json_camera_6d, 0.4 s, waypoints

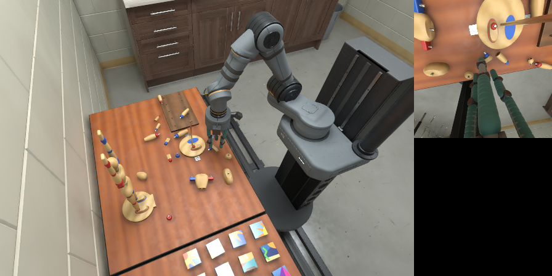R 41 21 1056, -1 60 80, -82 -46 34, 38. Base. Camera 920, 0 -61 -79
{"arm": {"position": [0.041, 0.021, 1.056], "rotation": [-0.576, 0.649, -0.497, -0.817, -0.463, 0.344], "gripper": 0.038}, "base": [0.000, 0.000, 0.000]}

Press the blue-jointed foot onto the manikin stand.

{"arm": {"position": [0.044, 0.029, 1.067], "rotation": [-0.617, 0.622, -0.482, -0.787, -0.491, 0.373], "gripper": 0.038}, "base": [0.000, 0.000, 0.000]}
